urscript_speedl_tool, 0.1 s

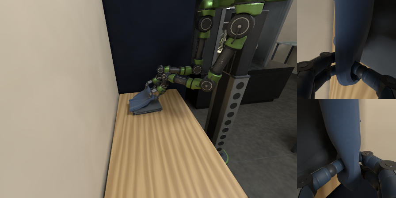R -39 618 1256, -80 59 -15, -58 -81 -11, 6, tips 0 -9 142, 12 13 146, -12 13 146. L -2 619 1063, -80 59 -15, 58 81 11, 5, tips 0 9 141, 12 -13 146, -12 -13 145. Base. Camera 761, -2 51 86, 100 4 0

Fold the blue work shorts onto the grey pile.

speedl(in_tool([0.012, -0.055, -0.007, 0.00, 0.00, 0.00]), a=5) # right
rq_move(255) # right
set_thumb([0.000, 0.000, 0.000]) # right
set_index([0.000, 0.000, 0.000]) # right
set_middle([0.000, 0.000, 0.000]) # right
speedl(in_tool([-0.003, 0.067, -0.007, 0.00, 0.00, 0.00]), a=5) # left
rq_move(255) # left
set_thumb([0.000, 0.000, 0.000]) # left
set_index([0.000, 0.000, 0.000]) # left
set_middle([0.000, 0.000, 0.000]) # left
set_base([0.000, 0.000, 0.00])
